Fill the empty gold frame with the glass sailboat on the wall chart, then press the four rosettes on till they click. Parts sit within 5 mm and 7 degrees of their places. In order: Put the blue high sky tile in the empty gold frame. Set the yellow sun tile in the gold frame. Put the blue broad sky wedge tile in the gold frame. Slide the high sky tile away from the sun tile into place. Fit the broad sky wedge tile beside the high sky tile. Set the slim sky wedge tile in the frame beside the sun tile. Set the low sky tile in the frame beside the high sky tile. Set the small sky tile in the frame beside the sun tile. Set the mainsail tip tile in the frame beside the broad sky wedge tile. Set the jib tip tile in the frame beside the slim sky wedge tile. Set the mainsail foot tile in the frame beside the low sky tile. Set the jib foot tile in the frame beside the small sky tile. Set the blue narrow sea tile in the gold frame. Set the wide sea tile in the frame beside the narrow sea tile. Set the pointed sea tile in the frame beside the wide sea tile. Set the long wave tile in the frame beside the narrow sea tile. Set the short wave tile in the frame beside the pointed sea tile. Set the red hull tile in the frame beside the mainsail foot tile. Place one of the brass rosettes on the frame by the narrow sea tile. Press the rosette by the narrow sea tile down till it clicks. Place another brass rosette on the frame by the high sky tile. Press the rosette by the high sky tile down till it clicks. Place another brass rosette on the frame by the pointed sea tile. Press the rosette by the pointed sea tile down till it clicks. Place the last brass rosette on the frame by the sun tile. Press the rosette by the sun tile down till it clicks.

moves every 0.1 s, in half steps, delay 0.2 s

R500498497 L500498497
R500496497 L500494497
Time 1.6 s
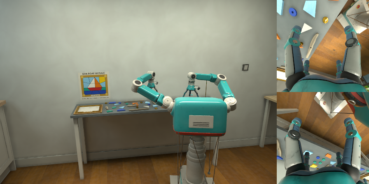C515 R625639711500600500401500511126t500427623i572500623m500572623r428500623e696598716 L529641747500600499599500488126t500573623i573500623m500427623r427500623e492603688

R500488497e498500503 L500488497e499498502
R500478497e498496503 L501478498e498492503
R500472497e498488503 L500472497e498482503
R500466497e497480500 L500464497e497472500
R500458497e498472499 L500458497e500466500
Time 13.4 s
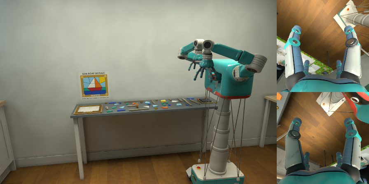C515 R623561662500600500509500400126t500427623i572500623m500572623r428500623e605534727 L606563561501600500491500600126t500573623i573500623m500427623r427500623e667536535

hold
hold
hold
hold
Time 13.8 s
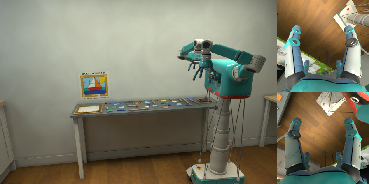C515 R622561662500600500509500400126t500427623i572500623m500572623r428500623e605534728 L605563561501600500492500600126t500573623i573500623m500427623r427500623e667536535

hold
hold
B500500500
R499498502
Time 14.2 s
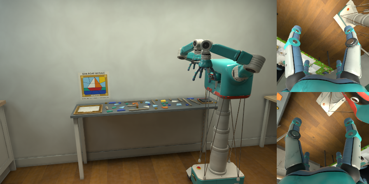C515 R622562662500600500509500400126t500427623i572500623m500572623r428500623e605534728 L605564561501600500492500600126t500573623i573500623m500427623r427500623e667536535

R492502504498504499500
R483506510495510497500
R472512515491514496500
R460518521487518493500
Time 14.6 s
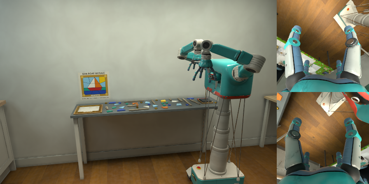C515 R621562662500600499507499400126t500427623i572500623m500572623r428500623e605534728 L605563561501600500492500600126t500573623i573500623m500427623r427500623e667536535

R452524529487524491500
R446532535487528491500
R437540543485534490500
R434550554485538490500
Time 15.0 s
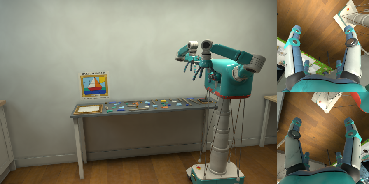C515 R613566666505599491494491401126t500427623i572500623m500572623r428500623e601540738 L605563561501600500492500600126t500573623i573500623m500427623r427500623e667536535

R432560564485540490500e498574592
R433570573485544490500
R437580585488548489500
R443590597493550490500
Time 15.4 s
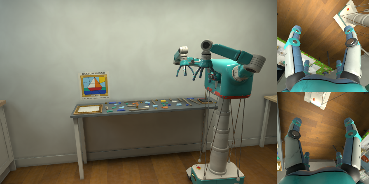C515 R597579679508597476462481409126t500427623i572500623m500572623r428500623e600557761 L605563561501600500492500600126t500573623i573500623m500427623r427500623e667535535

R452596605494552491500
R463600614497552490500
R477602621500552490500
R492604627503550492500
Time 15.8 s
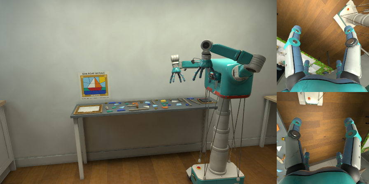C515 R584599700505595468430480432126t500427623i572500623m500572623r428500623e610571784 L605563561501600500492500600126t500573623i573500623m500427623r427500623e667535535

R507602631507548493500
R520594630512544494500e590522584
R533588629513542495500
R545580623513536495500
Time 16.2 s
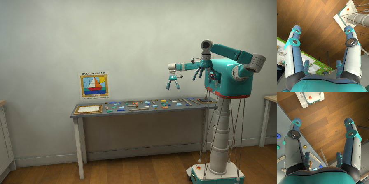C515 R583622728499595470409487461126t500427623i572500623m500572623r428500623e628578804 L605563561501600500492500600126t500573623i573500623m500427623r427500623e667536535

R552570616516532494500
R558558608516528494500
R561548597516526494500e570472536
R560540587516522494500e560474526
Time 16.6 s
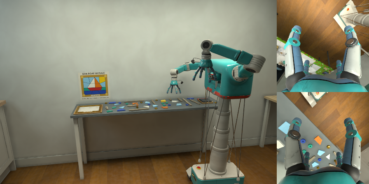C515 R592639754496598481401494486126t500427623i572500623m500572623r428500623e647575816 L605563561501600500492500600126t500573623i573500623m500427623r427500623e667536535

R558530576515516496500e554470521
R552522564512512497500e546470515
R546516553512510497500
R537510541510508497500
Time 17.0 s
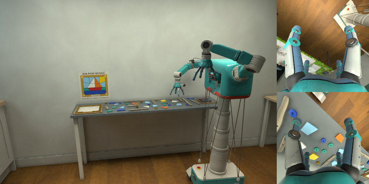C515 R603647771497600491400497499126t500427623i572500623m500572623r428500623e656570820 L605563561501600500492500600126t500573623i573500623m500427623r427500623e666536535

R531508529508506496500
R520504520
R509500511503502500500
hold
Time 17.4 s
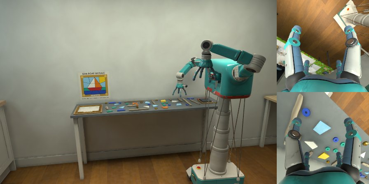C515 R612650780500600499400500505126t500427623i572500623m500572623r428500623e662564822 L605563561501600500492500600126t500573623i573500623m500427623r427500623e667536535

R502498501
hold
hold
hold
hold
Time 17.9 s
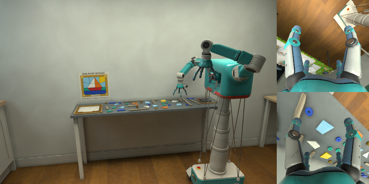C515 R613650782500600500400500506126t500427623i572500623m500572623r428500623e663563822 L605563561501600500492500600126t500573623i573500623m500427623r427500623e667536535

R501496498
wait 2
R502496501
hold
Rt500502500i498500500m500498500r502500500
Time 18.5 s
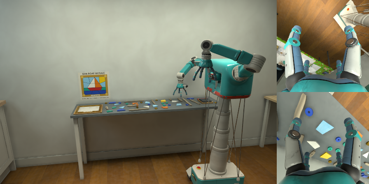C515 R613650781500600500400500506126t500427623i572500623m500572623r428500623e663563822 L605563561501600500492500600126t500573623i573500623m500427623r427500623e667536535

R500510500t500511500i489500500m500489500r511500500
R502526501t500512500i488500500m500488500r512500500
R503552500t500510499i489500499m500489499r511500499
R503572500t500507499i490500499m500490499r510500499
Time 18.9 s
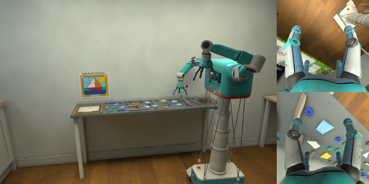C515 R613651781500600500400500506124t500431624i569500624m500569624r431500624e663564822 L605563561501600500492500600126t500573623i573500623m500427623r427500623e667536535

R502566501t500506500i489500500m500489500r511500500
R502548501t500505500i488500500m500488500r512500500
R500522500t500506500i488500500m500488500r512500500
R501506498t500507500i488500500m500488500r512500500
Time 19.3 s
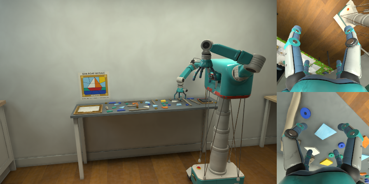C515 R613665782500600500400500506095t500444623i553500623m500553623r447500623e662576821 L605563561501600500492500600126t500573623i573500623m500427623r427500623e667536535

Rt500508500i495500500m500495500r505500500
Rt500509500i495500500m500495500r505500500
Rt500509500
Rt500501500i495500499m500495499r505500499
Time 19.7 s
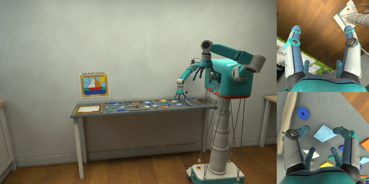C515 R613667781500600500400500506076t500452623i542500623m500542623r458500623e662577821 L605563561501600500492500600126t500573623i573500623m500427623r427500623e667536535

Rt500507499i485500497m500485497r515500497
Rt500501500i498500500m500498500r502500500
Rt500503500i503500501m500503501r497500501
R492506504500498500500
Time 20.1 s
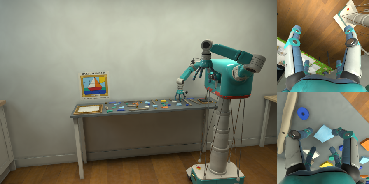C515 R613667781500600500400500506060t500460623i533500622m500533622r467500622e662577821 L605563561501600500492500600126t500573623i573500623m500427623r427500623e667536535

R481518506
R484538506500498500500i502500500m500502500r498500500
R493554503
R500550500
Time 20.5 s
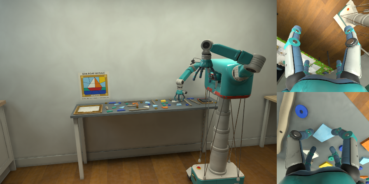C515 R610670782500600500400500505064t500461623i538500623m500538623r462500623e660581820 L605563561501600500492500600126t500573623i573500623m500427623r427500623e667536535

R503534500
R502516501
hold
hold
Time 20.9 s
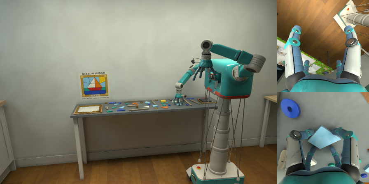C515 R610680782500600500400500505065t500461623i539500623m500539623r461500623e660588818 L605563561501600500492500600126t500573623i573500623m500427623r427500623e667536535

hold
hold
Rt500505500i495500500m500495500r505500500
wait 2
Rt500499500i501500500m500495500r505500500
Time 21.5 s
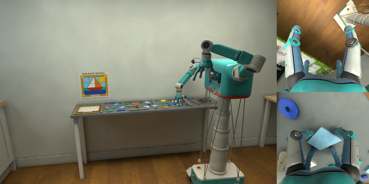C515 R610680782500600500400500505059t500464623i537500623m500536623r463500623e660588818 L605563561501600500492500600126t500573623i573500623m500427623r427500623e667536535

Rt500499500m500495500r500500501
Rm500495500r499500500
Rm500495500r499500500
Rm500495500
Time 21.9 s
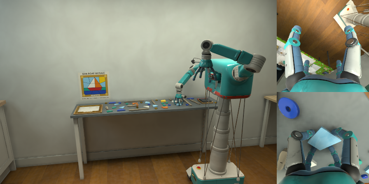C515 R610680783500600500400500505055t500464623i538500623m500532623r465500623e660587818 L605563561501600500492500600126t500573623i573500623m500427623r427500623e667536535

hold
Rt500501500i498500500m500498500r502500500
R503500500t500506499i491500499m500493498r509500499
Rt500510498i486500497m500487496r515500497
R503498500t500511497i484500496m500485494r516500495
R503494500
R500484500r514500496
R500464500m500486495
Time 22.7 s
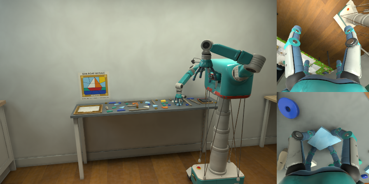C515 R610680783500600500400500505049t500465623i536500623m500527623r466500623e660588818 L605563561501600500492500600126t500573623i573500623m500427623r427500623e667536535

R497430500500496500500
R492378504500490500500
R483364510500474500500
R469410519498446499500
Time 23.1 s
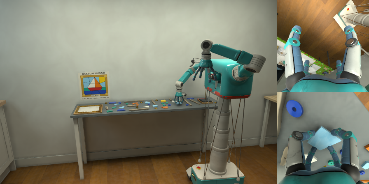C515 R610669783500600500400500503048t500466623i536500623m500527622r466500623e660577821 L605563561501600500492500600126t500573623i573500623m500427623r427500623e667536535

R456464527498422499500
R444490534500408500500
R438496535500400500500
R438498535500394500500
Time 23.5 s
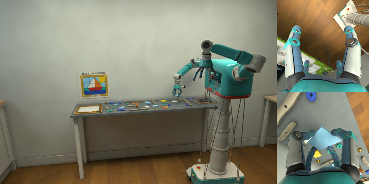C515 R602654787500600500408500460048t500466623i536500623m500527622r466500623e658570821 L605563561501600500492500600126t500573623i573500623m500427623r427500623e667536535

R440498536500396500500
R443498535500400500500
R449498530500412500500
R465498522500436500500
